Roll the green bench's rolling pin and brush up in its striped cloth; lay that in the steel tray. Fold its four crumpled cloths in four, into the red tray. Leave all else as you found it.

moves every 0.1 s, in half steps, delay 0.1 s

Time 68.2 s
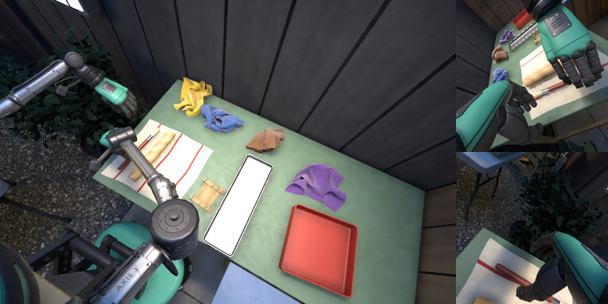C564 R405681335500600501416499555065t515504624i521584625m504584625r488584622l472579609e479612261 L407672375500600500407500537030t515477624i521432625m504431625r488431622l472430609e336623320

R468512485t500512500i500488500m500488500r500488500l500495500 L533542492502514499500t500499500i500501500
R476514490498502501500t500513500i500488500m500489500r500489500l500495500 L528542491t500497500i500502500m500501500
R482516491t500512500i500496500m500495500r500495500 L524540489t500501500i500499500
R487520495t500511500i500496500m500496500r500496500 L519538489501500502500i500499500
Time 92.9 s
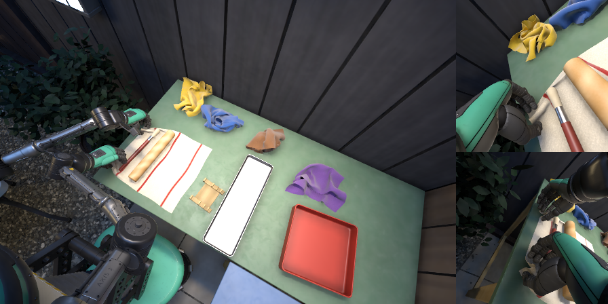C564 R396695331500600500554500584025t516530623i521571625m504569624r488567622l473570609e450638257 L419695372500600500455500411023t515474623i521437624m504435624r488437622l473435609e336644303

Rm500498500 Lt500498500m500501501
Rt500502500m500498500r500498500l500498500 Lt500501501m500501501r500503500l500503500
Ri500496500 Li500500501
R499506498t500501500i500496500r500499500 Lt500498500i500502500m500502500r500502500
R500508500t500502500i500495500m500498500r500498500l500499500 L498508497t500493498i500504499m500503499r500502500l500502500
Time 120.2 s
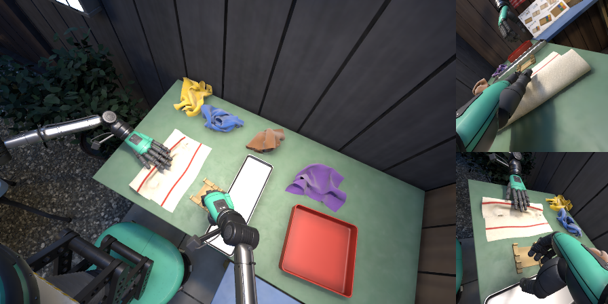C564 R494669279483598495468500595042t515518625i521575626m504575625r487576621l472577609e506593181 L431701337529594482419534548029t556396574i527357597m504346602r483355597l460377585e339634312

L499510498502500499500
L499510498
L498512501
L500514500
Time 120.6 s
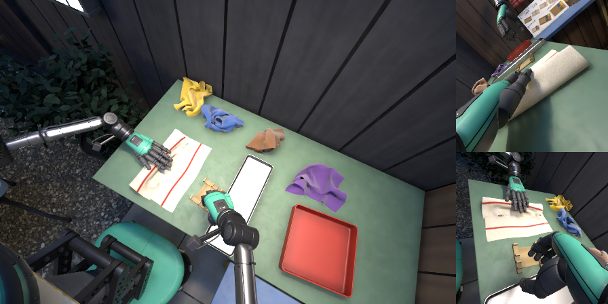C564 R494669279483598495468500595042t515518625i521575626m504575625r487576621l472577609e506593181 L431703337530594483419535548029t556395573i527357597m504346602r483355597l460377585e340635311

L500498500t500501502
Lt500502504
hold
Lt499501502
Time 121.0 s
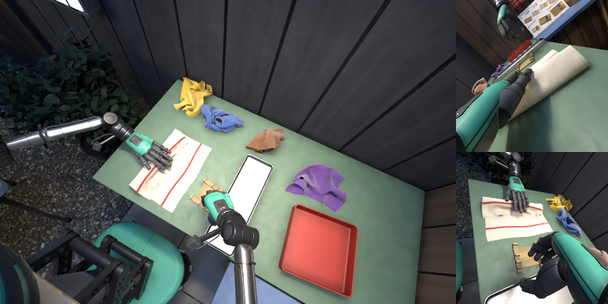C564 R494669279483598495468500595042t515518625i521575626m504575625r487576621l472577609e506593181 L431702337530594482419535548029t556396574i527357597m504346602r483355597l460377585e340635311

Lt499501502
hold
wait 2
L498502501t502502499
hold
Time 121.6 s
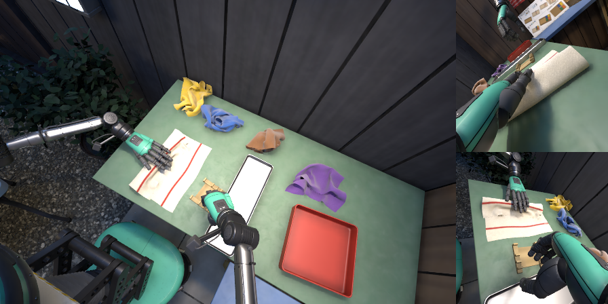C564 R494669279483598495468500595042t515518625i521575626m504575625r487576621l472577609e506593181 L431702337530594482419535548030t556396574i527357597m504346602r483355597l460377585e340635311

Lt509504499
Lt521510499
Lt521510499
Lt519511498
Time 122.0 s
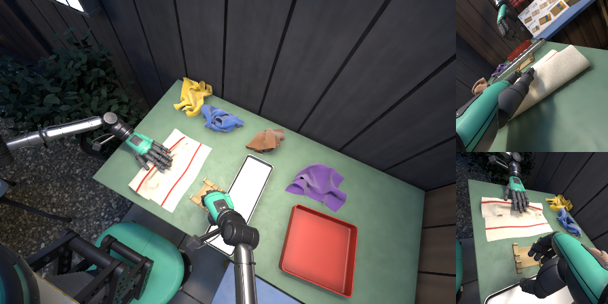C564 R494669279483598495468500595042t515518625i521575626m504575625r487576621l472577609e506593181 L431702337530594483419535548033t565400573i527357597m504346602r483355597l460377585e340635311

Lt517512497
Lt516513496
Lt515514496
Lt513514495
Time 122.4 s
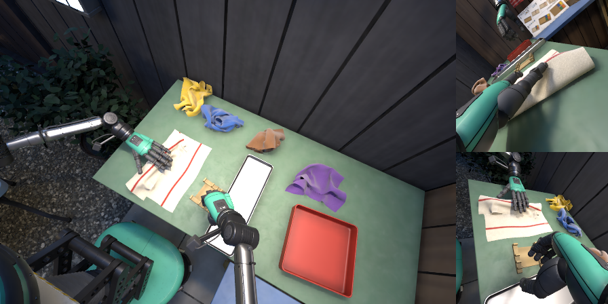C564 R494669279483598495468500595042t515518625i521575626m504575625r487576621l472577609e506593181 L431703337530594483419534548048t589415569i527357597m504346602r483355597l460377585e340635311

Lt513516494
Lt513517493
Lt512519493
L500502500t511519492
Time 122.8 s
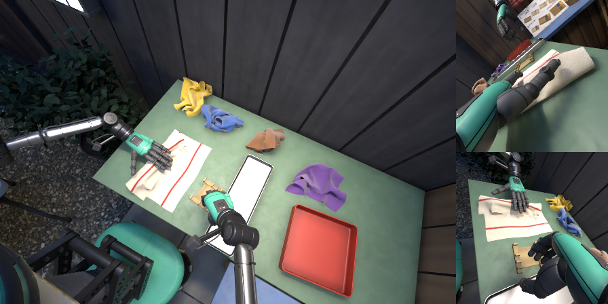C564 R494669279483598495468500595042t515518625i521575626m504575625r487576621l472577609e506593181 L431703337530594483419534548067t605434562i527357597m504346602r483355597l460377585e340635311

L499506498t509519491
L499508498t508520490
L500508500t507520490
L500508500t505520489
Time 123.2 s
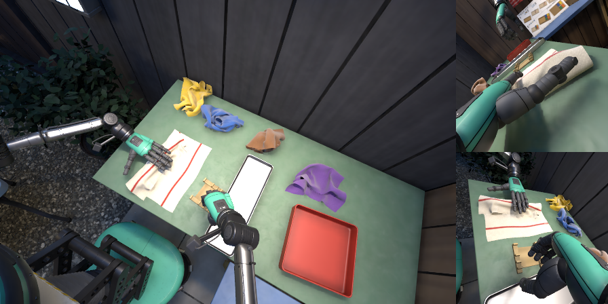C564 R494669279483598495468500595042t515518625i521575626m504575625r487576621l472577609e506593181 L431704337530594483419534548088t617454553i527357597m504346602r483355597l460377585e340636311

L500510500t503520491
L500498500500500500500t501518492
L498496501t500517493
Lt499515493
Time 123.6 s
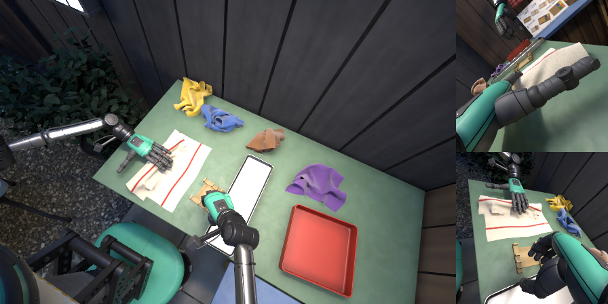C564 R494669279483598495468500595042t515518625i521575626m504575625r487576621l472577609e506593181 L431704337530594483420535548096t623482540i527357597m504346602r483355597l460375583e341636310

hold
hold
hold
hold
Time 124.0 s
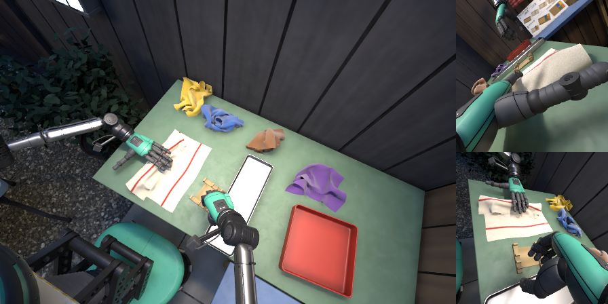C564 R494669279483598495468500595042t515518625i521575626m504575625r487576621l472577609e506593181 L431704337530594483420535548096t622496533i527357597m504346602r483355597l460376584e340636311

hold
hold
L498502501498500501500
L497502502
L495502503498498501500
